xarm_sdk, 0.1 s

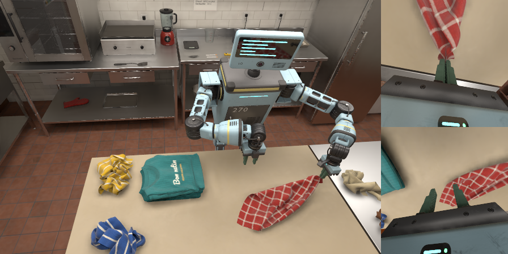R 453 -87 1055, 2 0 -100, 0 100 0, 41. L 496 355 936, 1 0 -100, -100 1 -1, 2. Base. Camera 1205 -514 2004, -74 10 -67, 11 99 3
right.set_servo_cartesian([453.1, -86.7, 1055.3, 180.0, 0.9, 179.9])
right.set_gripper_position(316)
left.set_servo_cartesian([496.2, 355.1, 936.5, -179.6, -0.1, -90.4])
left.set_gripper_position(14)
base.move(0.0, 0.0, 0.0)

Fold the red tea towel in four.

right.set_servo_cartesian([453.2, -86.6, 1055.5, 180.0, 0.9, 180.0])
left.set_servo_cartesian([496.2, 355.0, 936.6, -179.6, -0.2, -90.4])
left.set_gripper_position(0)
base.move(0.0, -0.1, 0.0)
